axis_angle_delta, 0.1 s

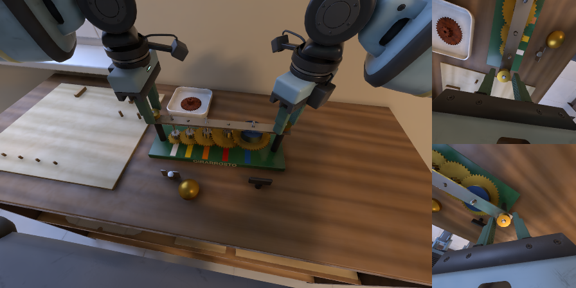R 512 -95 917, 0 0 -100, 74 -68 -1, 37. L 498 206 918, 0 -1 -100, -100 -7 0, 37. Base. Head 9 52. Camera 220 12 1194, 60 10 -79, 16 -99 0

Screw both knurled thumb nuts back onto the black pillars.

right position: 0.0 0.1 0.0; rotation: -0.05 0.10 0.99 0.1; gripper: 1.3
left position: 0.0 0.0 0.0; rotation: 0.17 0.60 0.78 0.1; gripper: 1.3
base: 0.0 0.0 0.0
head: -0.1 0.0
